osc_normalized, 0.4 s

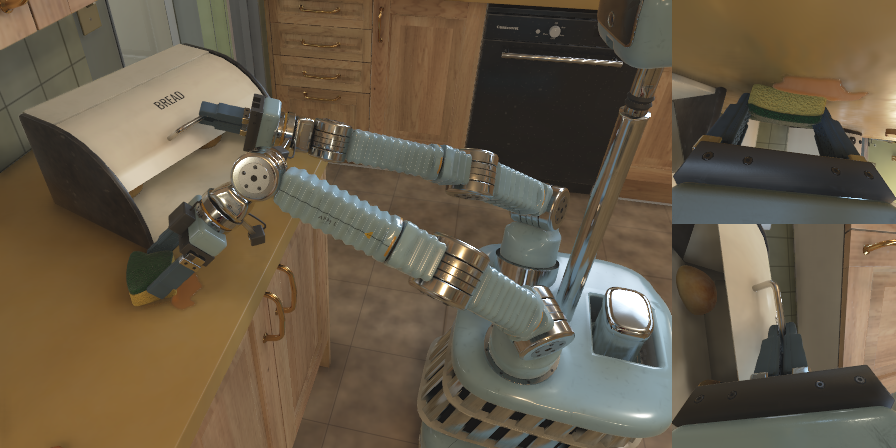R 689 246 1067, 90 34 28, -33 9 94, 8. L 658 501 934, 64 41 -65, -54 84 0, 76. Camera 211 996 1505, 24 -74 -62, -95 -30 -1

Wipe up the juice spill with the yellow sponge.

[-0.001, 0.002, -0.004, 0.000, 0.000, 0.000, 1.00, -0.243, -0.069, -0.002, 0.000, 0.000, 0.000, -0.60]
